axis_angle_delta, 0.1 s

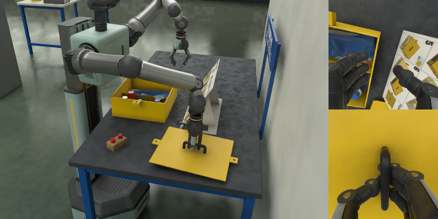R 661 -202 47, -1 0 -100, -19 98 0, 0, tips 0 -4 141, 23 0 144, 0 7 146, -23 -1 144. L 385 300 243, 1 -1 -100, 95 32 0, 41, tips 0 26 145, 23 -33 146, 0 -32 147, -23 -33 147. Base. Camera 1012 -1338 912, -35 80 -49, 91 41 1

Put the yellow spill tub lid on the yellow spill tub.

right position: 0.0 -0.1 0.8; thumb: 0.0 1.9 -1.1; index: 0.0 -0.8 -0.3; middle: 0.0 -1.5 -0.8; ring: 0.0 -0.9 -0.5
left position: 0.0 0.0 0.0; gripper: 4.1; thumb: 0.0 0.0 0.0; index: 0.0 0.0 0.0; middle: 0.0 0.0 0.0; ring: 0.0 0.0 0.0
base: 0.0 0.0 0.0
